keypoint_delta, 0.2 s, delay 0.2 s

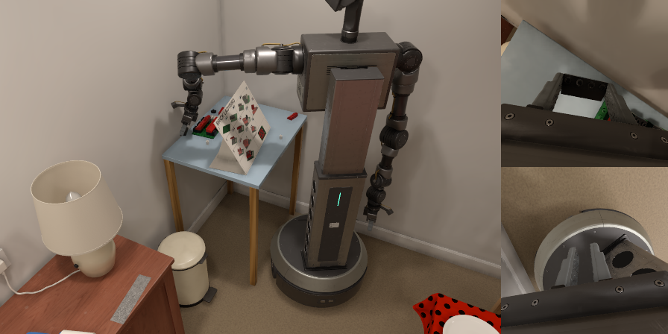R 629 1591 1443, 1 99 -16, -38 -14 -91, 20. L -347 1169 1735, -37 93 3, 8 -1 100, 62. Base. Camera 2042, 0 63 77, 100 0 0

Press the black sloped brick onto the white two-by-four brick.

R500500500 L558492607469501431549499467 B500500500
